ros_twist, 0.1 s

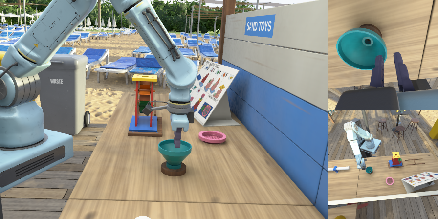R 232 -459 121, 0 0 -100, -88 -47 0, 18. Base. Camera -527 -778 439, 87 42 -27, 44 -89 4

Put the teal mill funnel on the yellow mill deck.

twist: {linear: {x: -0.004, y: 0.006, z: -0.052}, angular: {x: 0.00, y: 0.00, z: 0.00}}
gripper: {position: 0.018}
cmd_vel: {linear: {x: 0.000, y: 0.000}, angular: {z: 0.00}}
